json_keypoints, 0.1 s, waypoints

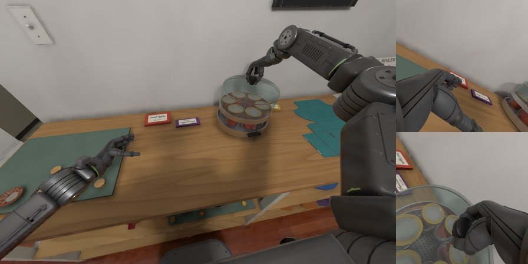R 674 -381 1007, 0 0 -100, 95 32 0, 21, tips 12 23 103, 20 58 105, 4 55 104, -9 36 47, -18 35 43. L 483 155 900, 32 -90 -29, -94 -33 0, 81, tips 13 11 103, 18 -89 104, 3 -90 105, -11 -90 103, -24 -88 86. Base. Head -11 45. Camera 135 -17 1276, 69 -13 -71, -19 -98 0
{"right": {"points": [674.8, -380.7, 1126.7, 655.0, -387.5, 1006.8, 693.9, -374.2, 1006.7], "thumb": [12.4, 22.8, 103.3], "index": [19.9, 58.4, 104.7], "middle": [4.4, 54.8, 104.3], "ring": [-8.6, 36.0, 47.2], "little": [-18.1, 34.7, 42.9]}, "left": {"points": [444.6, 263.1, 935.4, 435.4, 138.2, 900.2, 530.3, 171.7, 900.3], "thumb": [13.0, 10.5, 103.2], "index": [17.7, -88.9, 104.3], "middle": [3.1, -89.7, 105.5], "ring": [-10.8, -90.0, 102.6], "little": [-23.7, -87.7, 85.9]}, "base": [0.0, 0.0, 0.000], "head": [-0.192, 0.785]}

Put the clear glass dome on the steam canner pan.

{"right": {"points": [673.3, -380.2, 1102.6, 660.5, -384.6, 982.6, 686.1, -375.8, 982.6], "thumb": [16.1, 51.4, 91.4], "index": [17.3, 39.3, 98.7], "middle": [4.2, 42.1, 98.4], "ring": [-8.0, 34.5, 47.6], "little": [-17.8, 34.6, 42.9]}, "left": {"points": [443.7, 263.5, 935.6, 434.9, 138.5, 900.5, 529.6, 172.3, 900.5], "thumb": [12.2, 10.5, 103.6], "index": [17.7, -89.2, 104.1], "middle": [3.1, -89.6, 105.5], "little": [-23.4, -87.8, 85.7]}, "base": [0.1, -0.7, 0.000], "head": [-0.184, 0.784]}
